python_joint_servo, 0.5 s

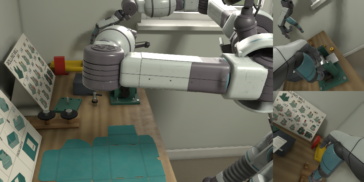R joints 135 73 -115 95 90 -40 8, 789 -479 205, 12 4 -99, 96 26 13, 70, tips 22 -4 153, 22 118 154, 8 54 93. L joints 118 19 -97 108 76 -49 27, 589 -226 155, -2 -1 -100, -37 93 0, 36, tips 21 -30 154, 33 -86 154, 9 -86 155. Torso joints 462. Base. Camera 295 1070 758, 16 -87 -47, -98 -21 5
right.servo_j([2.362, 1.269, -2.004, 1.657, 1.568, -0.700, 0.147])
right.gripper.move(0.070)
right.move_thumb(0.022, -0.004, 0.153)
right.move_index(0.022, 0.118, 0.154)
right.move_middle(0.008, 0.054, 0.093)
left.servo_j([2.054, 0.327, -1.686, 1.886, 1.326, -0.854, 0.479])
left.gripper.move(0.036)
left.move_thumb(0.021, -0.030, 0.154)
left.move_index(0.033, -0.086, 0.154)
left.move_middle(0.009, -0.086, 0.155)
torso.move(0.462)
base.move(0.000, 0.000, 0.000)

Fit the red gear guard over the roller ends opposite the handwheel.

right.servo_j([2.306, 1.024, -2.009, 1.385, 1.665, -0.695, 0.009])
right.gripper.move(0.053)
right.move_thumb(0.022, 0.006, 0.153)
right.move_index(0.022, 0.107, 0.155)
left.servo_j([2.107, 0.497, -1.660, 1.971, 1.369, -0.863, 0.463])
left.move_thumb(0.021, -0.029, 0.153)
torso.move(0.461)
